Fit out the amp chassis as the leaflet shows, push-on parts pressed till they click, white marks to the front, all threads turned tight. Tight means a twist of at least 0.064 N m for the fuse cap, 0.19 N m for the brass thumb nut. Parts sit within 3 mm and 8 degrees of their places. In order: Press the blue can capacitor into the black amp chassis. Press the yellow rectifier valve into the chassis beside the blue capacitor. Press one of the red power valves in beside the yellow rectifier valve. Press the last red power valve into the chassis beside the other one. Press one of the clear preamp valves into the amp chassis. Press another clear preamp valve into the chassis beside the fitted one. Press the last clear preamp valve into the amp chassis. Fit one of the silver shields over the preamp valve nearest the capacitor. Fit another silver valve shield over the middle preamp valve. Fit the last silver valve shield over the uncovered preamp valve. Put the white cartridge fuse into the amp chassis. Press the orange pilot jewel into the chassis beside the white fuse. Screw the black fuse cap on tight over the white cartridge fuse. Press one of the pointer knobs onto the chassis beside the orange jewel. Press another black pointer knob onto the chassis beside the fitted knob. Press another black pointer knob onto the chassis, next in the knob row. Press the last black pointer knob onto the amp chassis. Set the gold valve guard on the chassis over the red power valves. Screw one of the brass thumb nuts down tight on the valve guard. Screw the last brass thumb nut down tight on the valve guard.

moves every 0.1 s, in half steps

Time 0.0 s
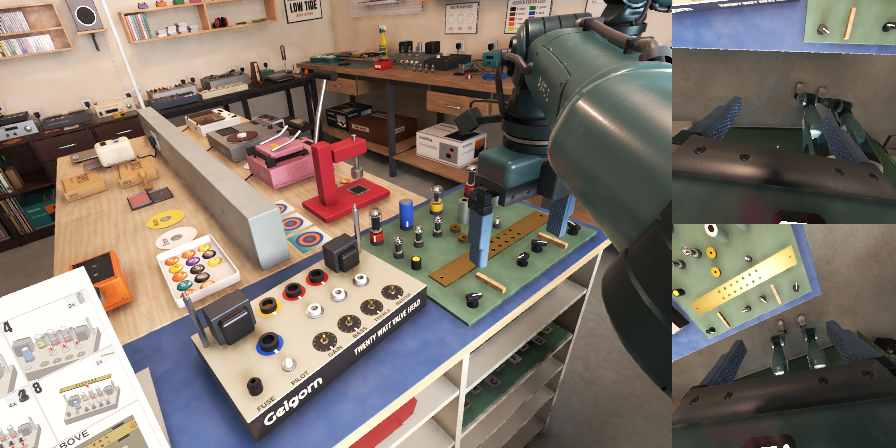C531 R617562423500600500593500538110e691520418 L549571343501600500593499538110e533520269

hold
R500494500 L500494500
R500482500e500482500 L500482500e500482500
R500470500e500468500 L500472500e500468500
R500470500e500468500 L500470500e500464500
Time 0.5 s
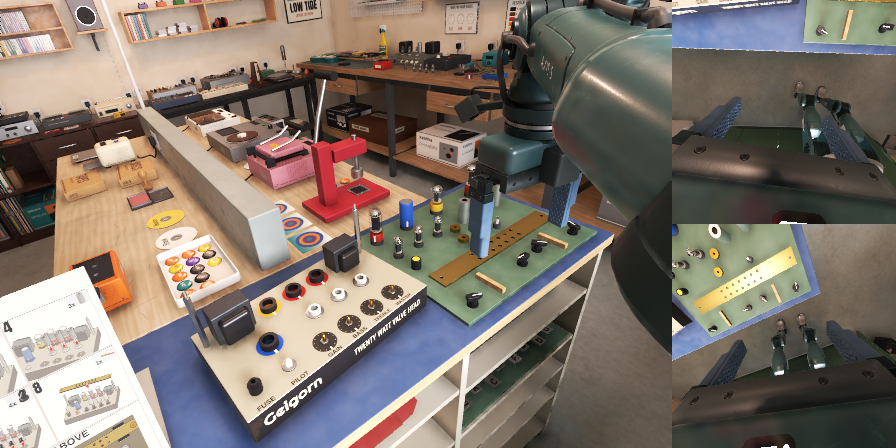C531 R617557423500600500593500537110e691517418 L549567343501600500593499538110e533517269

R500484500e500482500 L500484500e500482500
L500494500
hold
hold
hold
B500500498
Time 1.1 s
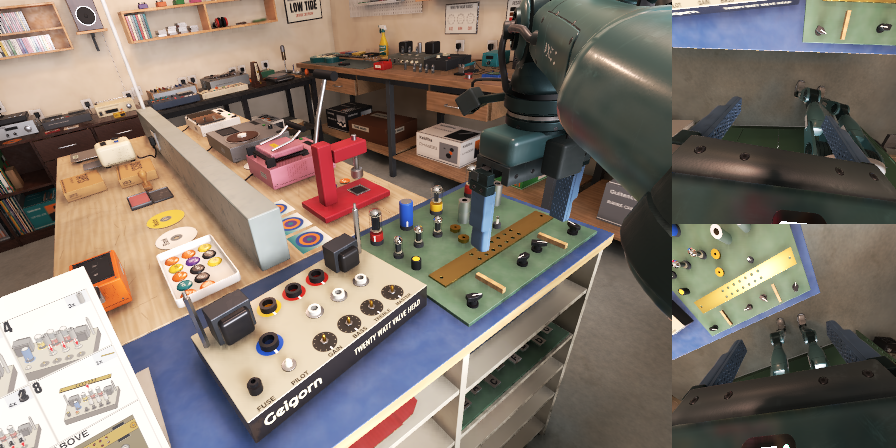C531 R617556423500600500593500537110e691515418 L549565343501600500593499538110e533514269

B503501491
B507501479
B512502464
B516502451
B520502441
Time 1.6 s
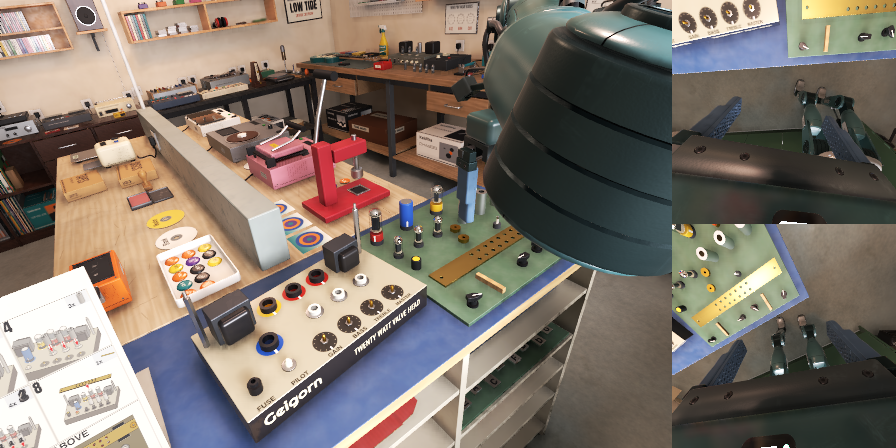C531 R628556432500600500596500526110e699514418 L551565360501600500596499527110e527514286

B523502433
B525503426
B525503423
B525503424
B524503426
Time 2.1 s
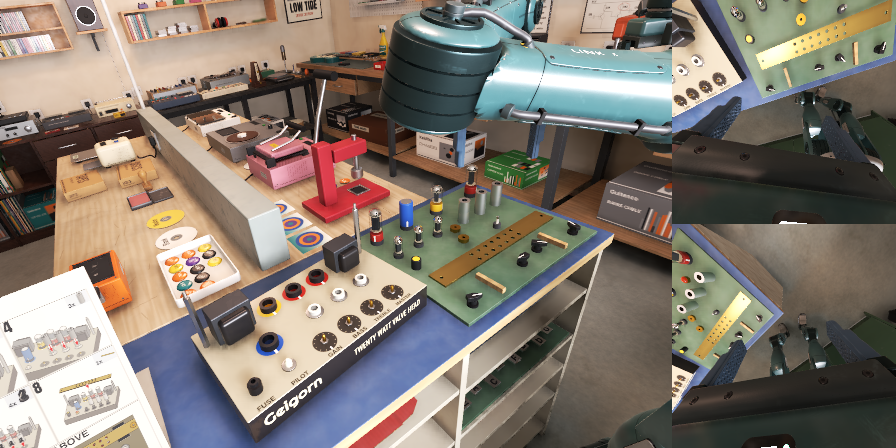C531 R656556448500600500600500499110e720515416 L563565400501600500600499500110e520514333

B523503431
B520502438
B517502448
B514502459
B510501472
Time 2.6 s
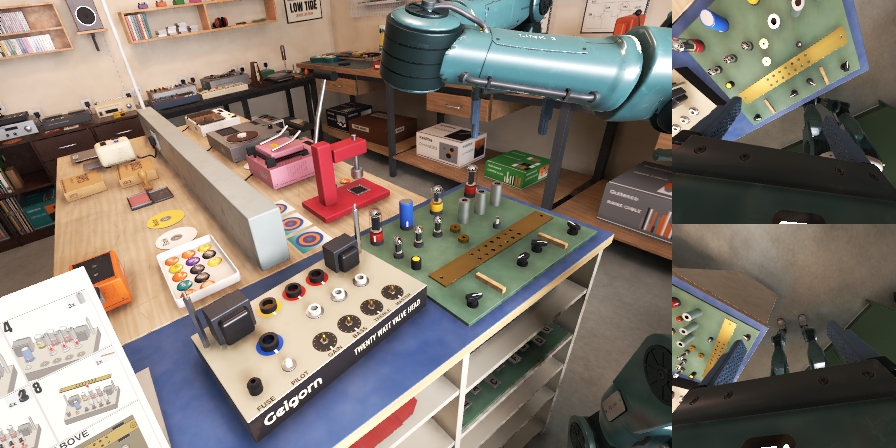C531 R679556455500600500598500480110e737515410 L578565426501600499598499480110e523514371

B504500486
hold
hold
hold
hold
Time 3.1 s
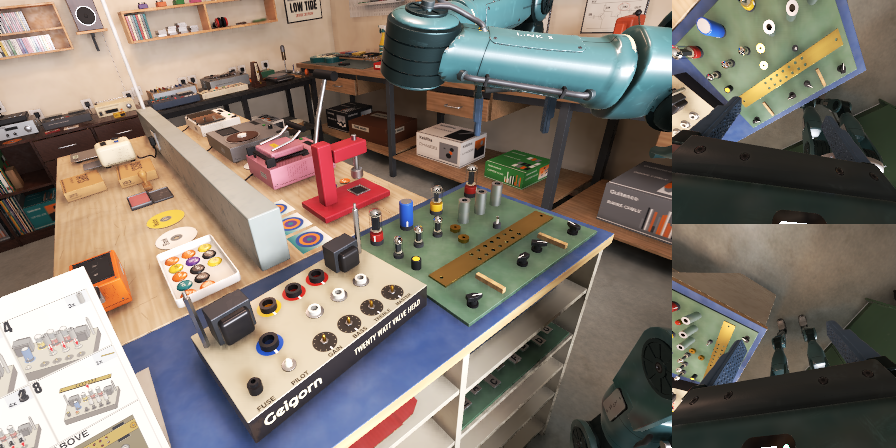C531 R681556455500600500598500479110e739515409 L579565427501600499598499479110e524514375

hold
hold
hold
hold
L485514511500500500460
L467530520500498500460
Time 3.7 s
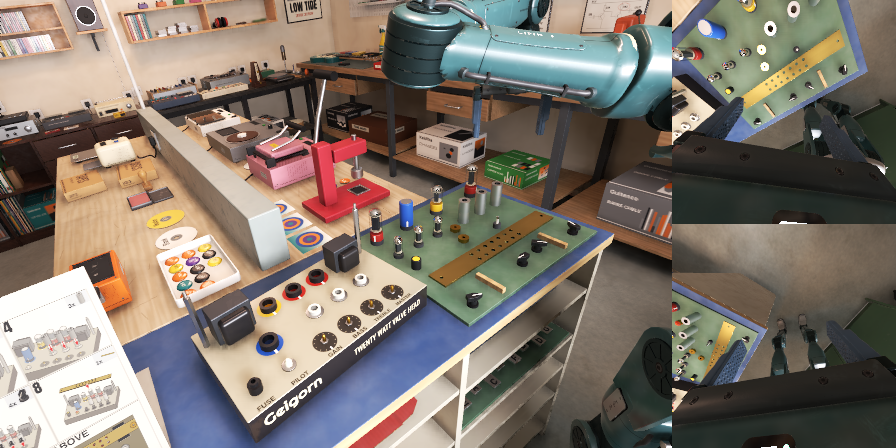C531 R681556455500600500598500479110e739515409 L577567428501600499598499479100e524514375

L445548534500494500460
L430562545500492500460
L422568548501492502463
L421568549501490502500
L423568550503488501500
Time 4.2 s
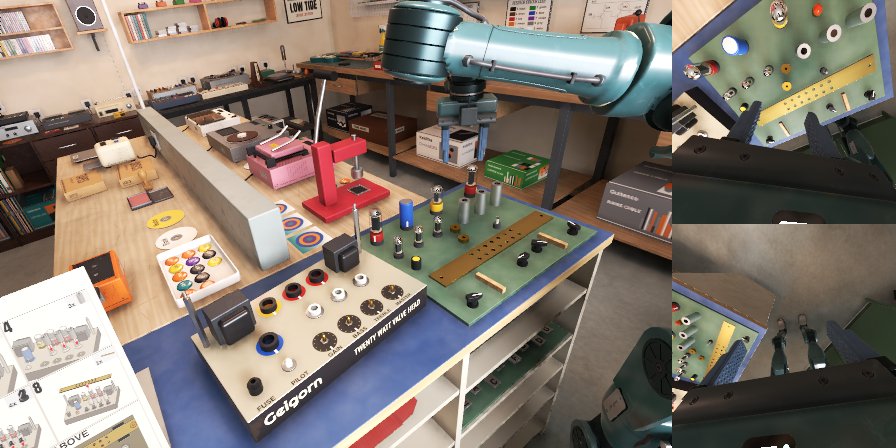C531 R681556455500600500598500478110e739515409 L559584440501600499599499487055e524513374

L423568550503488501500
L422570548501490502500
L422570548500490500500
L427570548500490500500
L434568543501492502500
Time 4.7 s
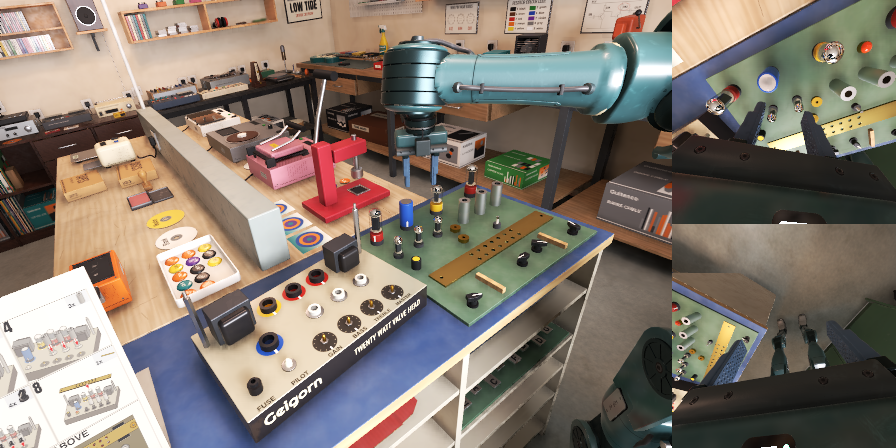C531 R681556455500600500598500478110e739515409 L539602452501600499600499496050e524525381

L449558532
L467542520503498501500
L487522510
L497508503500498500500
hold
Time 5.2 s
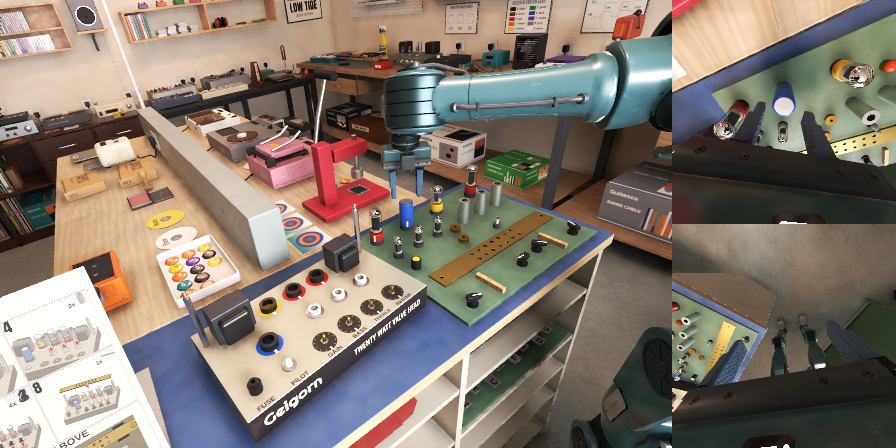C531 R681556455500600500598500478110e739515409 L533610456500600500600500498050e525533384

hold
hold
L501514502
L499528503
L501538502
L500538500
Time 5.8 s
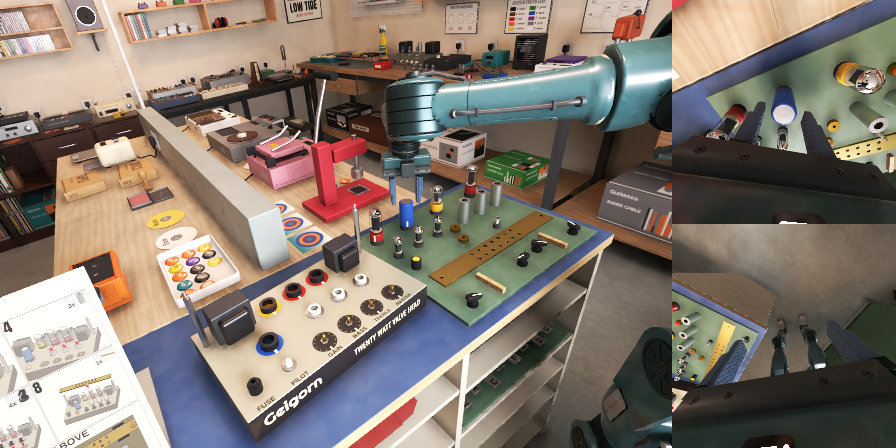C531 R681556455500600500598500478110e739515409 L533616456500600500600500498050e525536385

L500532500
L500526500
L500514500
hold
hold
L500500500500500500473
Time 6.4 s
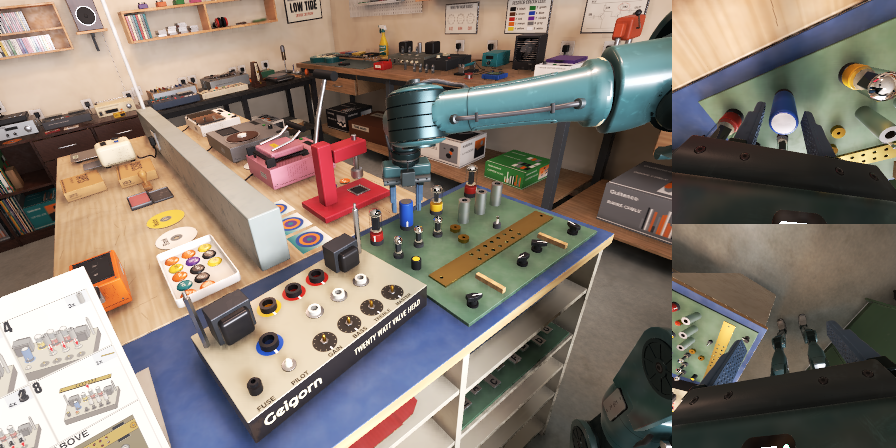C531 R681556455500600500598500479110e739515409 L533620456500600500600500498050e526539386

hold
hold
hold
hold
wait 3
L500488500
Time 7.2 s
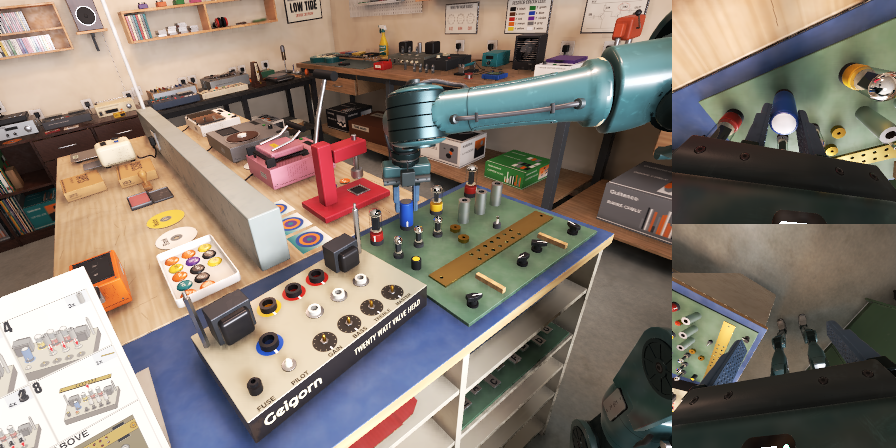C531 R681556455500600500598500478110e739515409 L533620456500600500600500498034e526539386

L500472500
L501446491
L500428478500498500500
L494430450500494500500
L490446420500490500500
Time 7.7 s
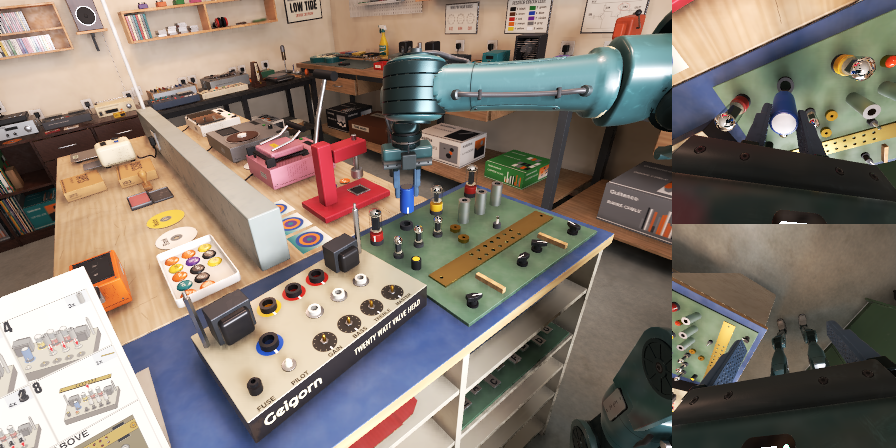C531 R681556455500600500598500478110e739515409 L533607451500600500600500500034e524525381

L483462403500488500500
L476472397499486498500
L467482397499484498500
L462488399499482498500
L457492399500480500500
